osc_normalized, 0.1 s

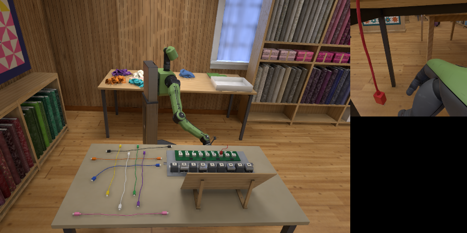R 302 -734 649, 51 -30 -81, -45 -89 4, 18, tips 15 24 125, 15 70 125, 6 44 74, -10 40 66. Base. Camera -530 -1908 1801, 30 83 -47, 95 -31 6

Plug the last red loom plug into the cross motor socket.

[0.015, 0.000, 0.004, 0.005, -0.001, -0.025, 0.63, 0.000, 0.000, 0.000, 0.000, 0.000, 0.000, 0.000, 0.000, 0.000, 0.000, 0.000, 0.000, 0.000, 0.000, 0.000]
